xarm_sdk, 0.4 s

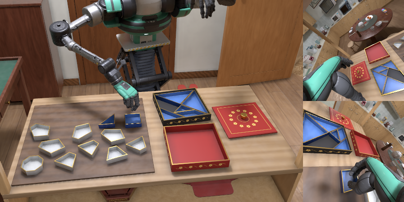R 517 -258 84, 1 0 -100, 77 64 1, 13, tips 15 33 124, 24 61 126, 6 61 125, -10 40 66, -21 39 60. L 459 86 474, 0 0 -100, -100 0 0, 96, tips 15 12 123, 21 -106 124, 4 -106 125, -13 -107 122, -28 -104 102. Base. Camera 1646 -592 965, -76 29 -59, 36 93 0
right.set_servo_cartesian([516.8, -257.7, 84.0, 179.7, 0.1, 129.8])
right.set_gripper_position(114)
right.move_thumb(15.2, 33.0, 124.5)
right.move_index(23.7, 60.9, 125.7)
right.move_middle(6.3, 60.8, 125.2)
right.move_ring(-9.8, 39.9, 66.2)
right.move_little(-21.5, 39.2, 59.8)
left.set_servo_cartesian([459.4, 86.4, 474.2, -180.0, 0.1, -90.0])
left.set_gripper_position(850)
left.move_thumb(15.1, 12.0, 123.1)
left.move_index(21.1, -105.7, 124.2)
left.move_middle(4.0, -106.2, 125.3)
left.move_ring(-12.5, -106.9, 121.5)
left.move_little(-28.1, -104.4, 102.2)
base.move(0.0, 0.0, 0.0)

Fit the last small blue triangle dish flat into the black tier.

right.set_servo_cartesian([524.1, -295.9, 83.0, 179.7, 0.1, 111.8])
right.move_thumb(15.3, 32.8, 124.5)
right.move_index(23.6, 60.9, 125.7)
right.move_middle(6.2, 60.5, 125.4)
right.move_ring(-9.8, 39.9, 66.3)
right.move_little(-21.3, 39.2, 59.9)
left.set_servo_cartesian([459.4, 86.5, 474.1, -180.0, 0.2, -90.0])
base.move(0.2, 0.1, 0.0)
